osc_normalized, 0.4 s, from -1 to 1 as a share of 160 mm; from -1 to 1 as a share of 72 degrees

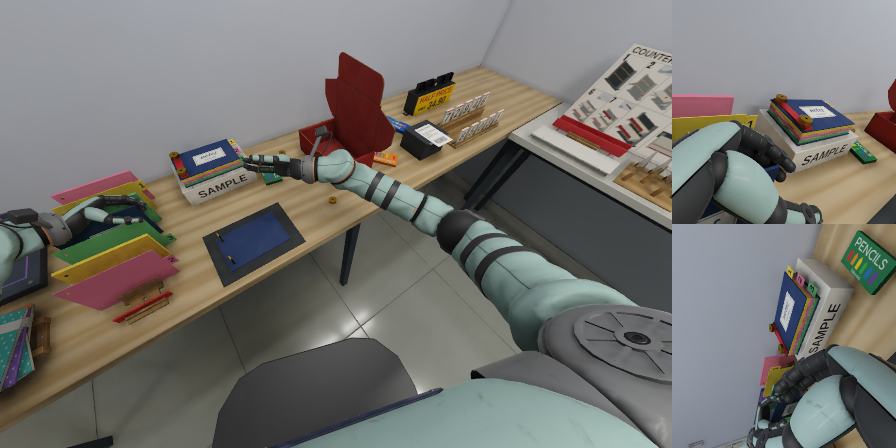R 571 50 205, -9 89 44, 61 40 -68, 38, tips 13 14 105, 18 64 106, 4 64 106. L 559 329 115, 4 -88 -48, -99 -10 10, 35, tips 16 -12 105, 18 -59 106, 4 -60 105. Base. Camera 140 -19 544, 54 -17 -82, -25 -97 4

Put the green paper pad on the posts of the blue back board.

[-0.150, -0.033, -0.233, -0.100, -0.042, 0.049, 0.44, 0.002, 0.020, -0.006, 0.000, -0.018, -0.006, 0.000, -0.007, -0.004, 0.113, 0.376, 0.101, 0.204, 0.001, 0.089, 0.93, 0.016, -0.102, -0.044, -0.003, 0.085, -0.031, 0.000, 0.051, -0.018, 0.000, 0.000, 0.000]
